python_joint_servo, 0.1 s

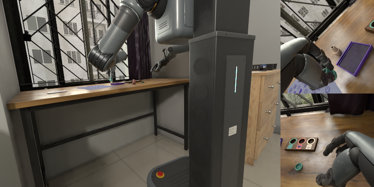R joints 38 65 -49 104 86 -38 48, 600 -143 855, -20 68 -71, 98 10 -19, 28, tips 17 16 124, 26 77 125, 6 43 75, -13 40 67. L joints 11 38 -24 112 10 -67 41, 596 251 825, 15 4 -99, -99 -5 -15, 7, tips 17 -34 123, 24 -54 124, 6 -60 124, -13 -42 56. Torso joints 603. Base. Camera -447 493 854, 90 -41 -16, -43 -90 -5
right.servo_j([0.663, 1.135, -0.852, 1.816, 1.497, -0.664, 0.835])
right.gripper.move(0.028)
right.move_thumb(0.017, 0.016, 0.124)
right.move_index(0.026, 0.077, 0.125)
right.move_middle(0.006, 0.043, 0.075)
right.move_ring(-0.013, 0.040, 0.067)
left.servo_j([0.184, 0.663, -0.411, 1.958, 0.169, -1.176, 0.712])
left.gripper.move(0.007)
left.move_thumb(0.017, -0.034, 0.123)
left.move_index(0.024, -0.054, 0.124)
left.move_middle(0.006, -0.060, 0.124)
left.move_ring(-0.013, -0.042, 0.056)
torso.move(0.603)
base.move(0.000, 0.000, 0.000)

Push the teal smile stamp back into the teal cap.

right.servo_j([0.663, 1.135, -0.852, 1.817, 1.495, -0.665, 0.836])
right.move_thumb(0.017, 0.015, 0.123)
right.move_middle(0.006, 0.043, 0.074)
right.move_ring(-0.013, 0.040, 0.066)
left.servo_j([0.077, 0.743, -0.322, 2.020, 0.241, -1.128, 0.671])
left.gripper.move(0.000)
left.move_thumb(0.020, -0.054, 0.115)
left.move_index(0.023, -0.044, 0.120)
left.move_middle(0.006, -0.048, 0.119)
